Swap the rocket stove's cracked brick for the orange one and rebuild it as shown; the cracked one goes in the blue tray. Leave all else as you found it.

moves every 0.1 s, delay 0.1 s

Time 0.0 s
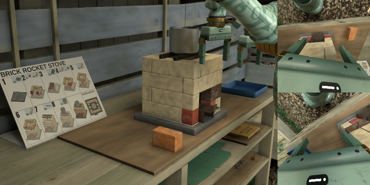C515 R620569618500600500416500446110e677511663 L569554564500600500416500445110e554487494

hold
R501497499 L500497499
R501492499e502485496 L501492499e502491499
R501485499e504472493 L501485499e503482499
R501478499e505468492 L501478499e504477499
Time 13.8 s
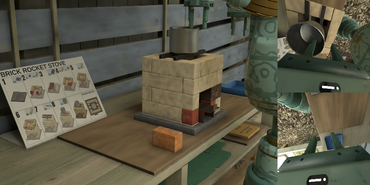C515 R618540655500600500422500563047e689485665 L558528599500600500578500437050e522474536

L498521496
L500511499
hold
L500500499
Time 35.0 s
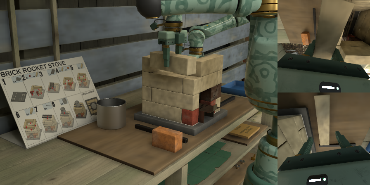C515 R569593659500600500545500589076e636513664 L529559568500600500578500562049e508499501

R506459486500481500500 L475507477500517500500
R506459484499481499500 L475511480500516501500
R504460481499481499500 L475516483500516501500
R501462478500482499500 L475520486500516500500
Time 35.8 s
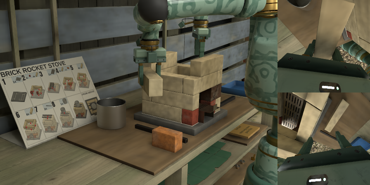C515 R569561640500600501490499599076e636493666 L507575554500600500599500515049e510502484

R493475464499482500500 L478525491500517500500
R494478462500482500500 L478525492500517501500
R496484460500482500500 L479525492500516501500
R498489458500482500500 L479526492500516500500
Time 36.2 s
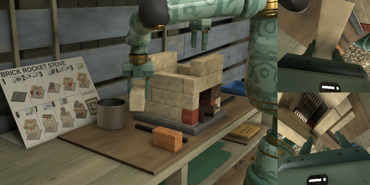C515 R565551624500600500463499593076e628486662 L497587550500600499599500489049e510505484

R500493457499481499500 L479526492501517500500
R501497456499482499500 L479525492501517501500
R502500456500482500500 L479525493500516501500
R502502457500482501500 L478525494500516500500
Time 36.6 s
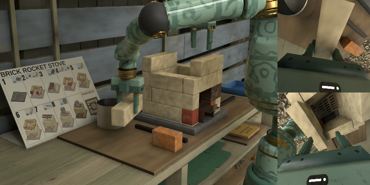C515 R565549605501600500438500579076e617484655 L487599547500600500593500464049e510510486

R501505464499485501500 L478525494500516500500
R500507472499488500500 L478523495500515501500
R500505484499493500500 L481518498500513501500
R500502494500497500500 L486512500500510501500
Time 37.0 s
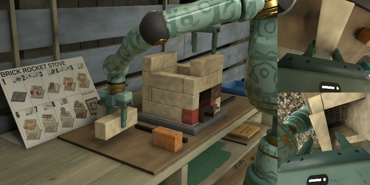C515 R564551590500600500423500564076e608484647 L477611544500600500582500443049e511517492

R501500499 L493505501
L498500501
hold
hold
hold
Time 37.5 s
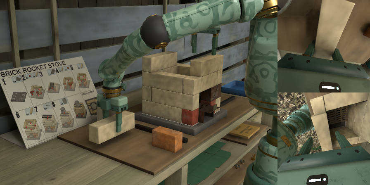C515 R564551590500600500422500563076e607484646 L474614545500600500578500438049e512520496

hold
R502500500
L501497501
hold
L501498500
hold
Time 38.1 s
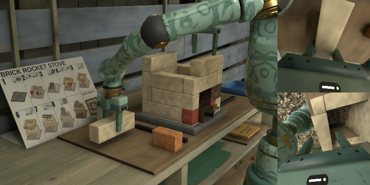C515 R564551590500600500422500563076e607484646 L475614545500600500578500438049e512520496

R501500501
R505506505 L500503500
R509513510 L500508500
R512522514 L501511500
R512528515 L500511500
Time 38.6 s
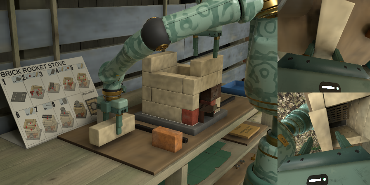C515 R567556593500600500422500563076e609486648 L474617545500600500578500438049e512521497

R509527511 L501509500
R505521505 L500505500
R502512501 L500502499
hold
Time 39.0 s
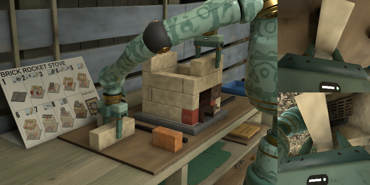C515 R570566597500600500422500563076e612493652 L474620545500600500578500438049e513524499

hold
R500499500500500500460 L501504499500501500527
R500499500499500500460
R499499500500500500460
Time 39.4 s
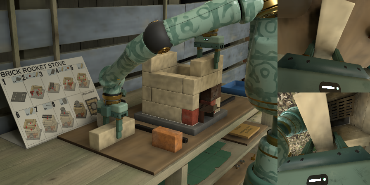C515 R570567597500600500422500563049e612493652 L475620545500600499578500437063e513524500

R499499500500500500490
R501498500500500500490 L500498500
R505490500500500500490 L500491500
R509482503 L500482500
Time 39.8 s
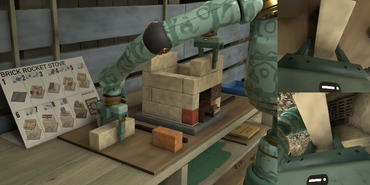C515 R570566597500600500422500563049e612493652 L474621545500600499578500437076e514525500

R517481511 L501474500
R525484520 L501470500
R532489530 L501472499
R537494537 L501478500
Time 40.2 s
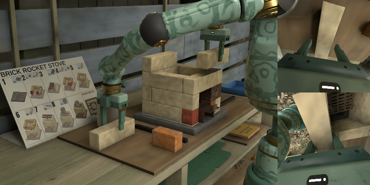C515 R579559603500600500422500563049e619489657 L474609545499600500578500437076e511518495

R539497539 L500488500
R539498539
R539499538
R538500538
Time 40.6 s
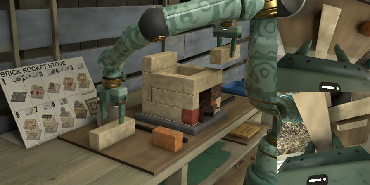C515 R596559619499600500422500563049e643487667 L474605545500600500578500437076e511515493

R535505535
R530511531
R523525522
R517538514500500500500
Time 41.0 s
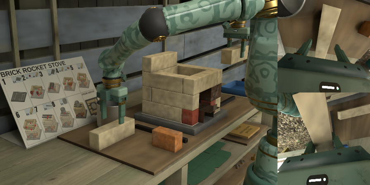C515 R610563633500600500422500563049e668488670 L475605545500600500578500437076e511515493

R513546508e508519500
R510549505e499520500
R509551503e495522500
R508552502e492524499
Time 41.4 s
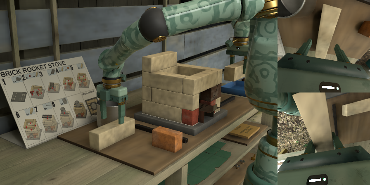C515 R616584637500600500422500563049e672497670 L474605545500600500578500437076e511515493

R507551502e491525498
R507549502e490525497
R506541502e492521497
R504530502e494516497
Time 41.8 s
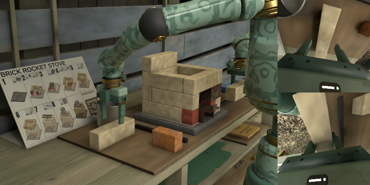C515 R619607638500600500422500563049e668508669 L474605545500600500578500437076e511515493

R503515501
hold
hold
R500499499
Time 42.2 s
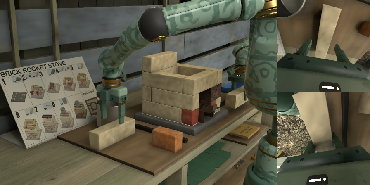C515 R620613639500600500422500562049e667512668 L474605545500600500578500437076e511515493

hold
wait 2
R499498499
hold
hold
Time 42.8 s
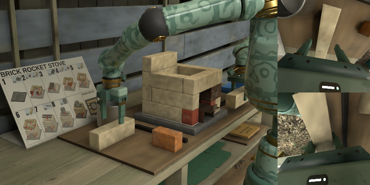C515 R619614638500600500422500562049e666513668 L474605545500600500578500437076e511515493

hold
R501507500
R501515501
R501516500
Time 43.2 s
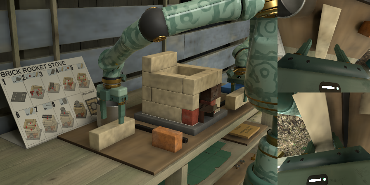C515 R620616638500600500422500562049e666514668 L474605545500600500578500437076e511515493

R500514499500500500527
R500507500
R500501500
hold
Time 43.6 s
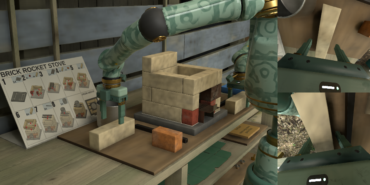C515 R619621639501600500422500563076e664517667 L474605545500600500578500437076e511515493

R500498500
R500488500
R500475500500501500500
R499465500500503500500
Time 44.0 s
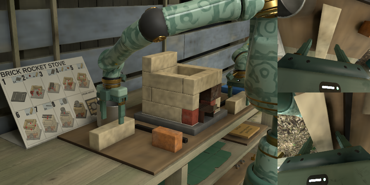C515 R619617639500600500422500563076e664516668 L474605545500600500578500437076e511515493

R497460499500507500500
R491463498500512500500
R486469497500516500500e495487502
R483472496500519499500
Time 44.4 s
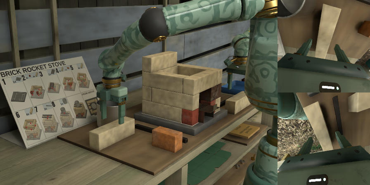C515 R616601638499600500431499573076e669508669 L474605545500600500578500437076e511515493

R481473497500519499500
R480473497500518500500
R480473497500518500500
R480474497500518500500
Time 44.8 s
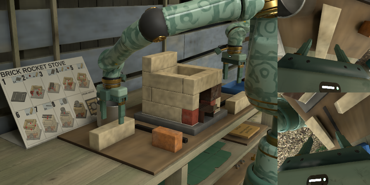C515 R608590637500600500455500589076e665504670 L474605545500600500578500437076e511515493

R479475497500519500500
R478475497500519500500
R478474497500518500500
R478475497500518500500
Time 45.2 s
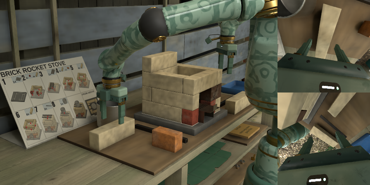C515 R598578636500600500482500598076e658501670 L474605545500600500578500437076e511515493

R477477497500518500500
R476479496500518500500
R475481495500518500500
R473485493500518500500
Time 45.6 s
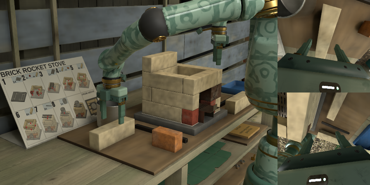C515 R588568635500600500510500600076e650498669 L474605545500600499578500437076e511515493

R471489492500518500500
R471494491500518500500
R470497490500519500500
R470500490500519500500
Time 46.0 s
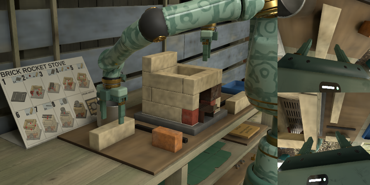C515 R575564632500600500537500593076e638498667 L474605545500600499578500437076e511515493

R471502490500518501500
R476506492500515501500
R482507495500511500500
R489505497501507500500
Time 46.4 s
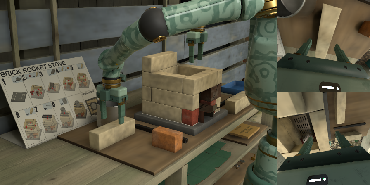C515 R563566628500600499560500580076e627501662 L474605545500600500578500437076e511515493

R496502499
R499500500500500501500
R500500500
hold
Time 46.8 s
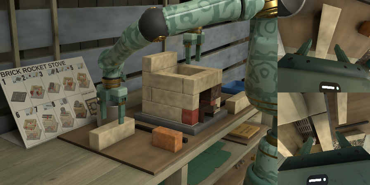C515 R561567628500600500563500578076e624502660 L474605545500600500578500437076e511515493

hold
R506506496
R512514492
R515523490
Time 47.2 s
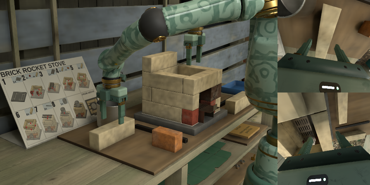C515 R562569627500600500563500578076e624503660 L474605545500600500578500437076e511515493

R514528490
R510527492
R506522496
R502512498
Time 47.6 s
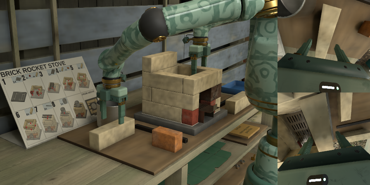C515 R567581623500600500563500578076e626510660 L474605545500600500578500437076e511515493

hold
hold
R501499500500500500460
R501499500500500500460
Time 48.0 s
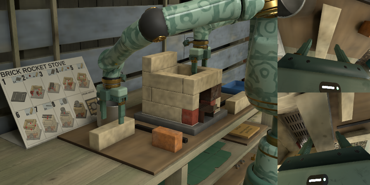C515 R567583623500600500563500578075e626511660 L474605545500600500578500437076e511515493

R501500500500500500460
R500500500500500500490
R501499500500500500490 L502499500
R503493500500500500490 L509493504
R506487501 L518486508
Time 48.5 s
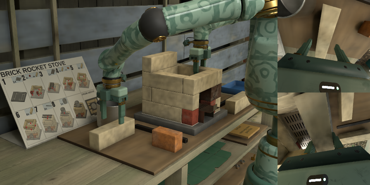C515 R567583623500600500563500578049e627511660 L475605545500600500578500437076e511515493

R510483504 L529479513
R515482507 L537475516
R521487513 L540473518e497482498
R525494519 L540472518
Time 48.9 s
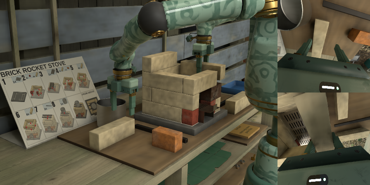C515 R572577624500600500563500578049e631508663 L486597550499600500578500437076e510509490

R522503523 L540471518500499499500
R515508526e523498508 L541471519
R508514530500500500500e518500505 L540472518500500499500
R503517534 L540472518
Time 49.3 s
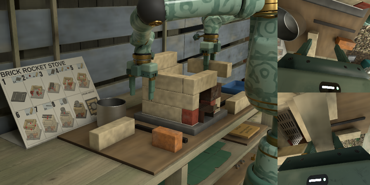C515 R581578634500600500563500578049e642507667 L504585558499600500578501438076e509503491

R502519535 L541472520
R502520536 L541472520
R502520535 L541473519
R502520535 L541475520
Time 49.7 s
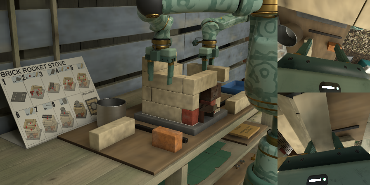C515 R582587649500600500562500578049e648509668 L521572566499600500578501438076e508498497

R502520534 L542482521
R502520534 L544488523
R501522533 L545495525
R499524530 L545499526
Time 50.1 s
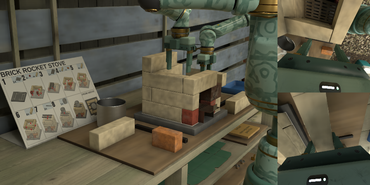C515 R584597665500600500562500578049e650513667 L540564575499600500578500438076e509495511

R497526526 L545502526
R496526523 L543503525
R496521518 L536505522
R497514512 L527506518
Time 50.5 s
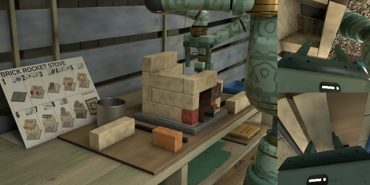C515 R584609677501600500562500578049e645520665 L559565587499600499578500438076e515497531

R498506506 L515504510
L506501503
hold
hold
